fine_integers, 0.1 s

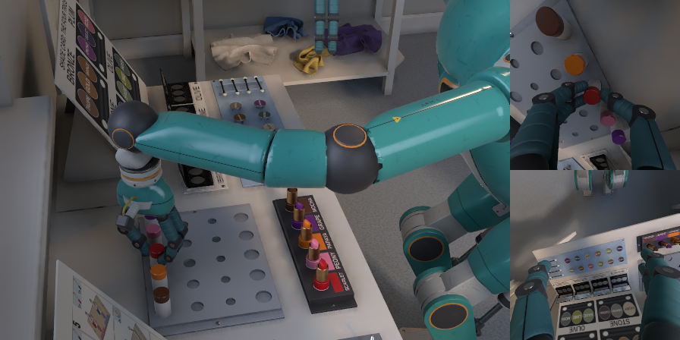R 385 -49 256, 0 0 -100, 0 100 0, 126, tips 0 -75 146, 12 74 147, -12 74 147. L 670 318 44, -4 1 -100, 94 -33 -5, 15, tips 0 15 145, 12 -18 147, -12 -18 147. Camera 518 1133 816, -1 -80 -60, -100 1 0
38486,-4859,25553,-23,-31413,-1,12610,0,-7488,14559,1151,7362,14674,-1152,7362,14674,67003,31785,4353,-25353,-17939,436,1531,0,1477,14522,1151,-1770,14665,-1152,-1758,14656

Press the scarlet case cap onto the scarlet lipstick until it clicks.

38473,-4850,25557,-16,-31413,-1,12610,0,-7487,14560,1151,7360,14675,-1151,7360,14675,66315,31935,5357,-25356,-17941,434,43,0,687,14223,1151,-1202,14487,-1151,-1216,14511
